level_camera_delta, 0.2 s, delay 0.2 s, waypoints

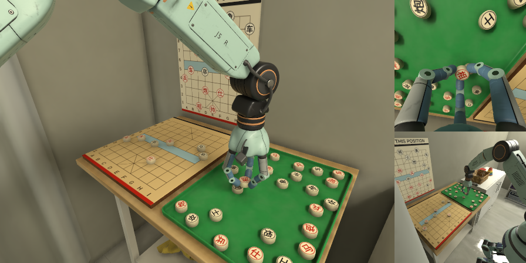R 109 354 454, -1 100 0, -62 0 79, 25, tips 0 -17 146, 20 12 146, -20 11 146. Base. Camera 413, -2 43 90, 100 4 0

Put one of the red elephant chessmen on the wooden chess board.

R459494519499558500486t500504498i495497498m506497498
